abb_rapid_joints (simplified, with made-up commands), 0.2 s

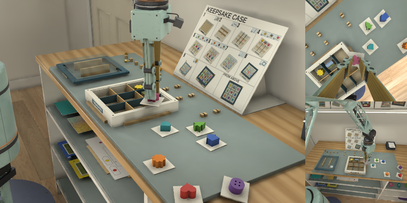R joints 87 31 114 -1 35 -1, 66 -681 109, -1 0 -100, -100 -8 1, 25. Torso joints 48. Base. Camera -879 -1059 546, 84 33 -43, 37 -93 0
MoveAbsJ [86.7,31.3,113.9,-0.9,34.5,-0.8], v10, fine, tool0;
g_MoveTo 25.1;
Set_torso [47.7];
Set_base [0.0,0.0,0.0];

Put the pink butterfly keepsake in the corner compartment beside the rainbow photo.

MoveAbsJ [84.6,31.4,114.0,0.4,34.8,18.5], v150, fine, tool0;
g_MoveTo 16.4;
Set_base [0.1,0.1,0.0];
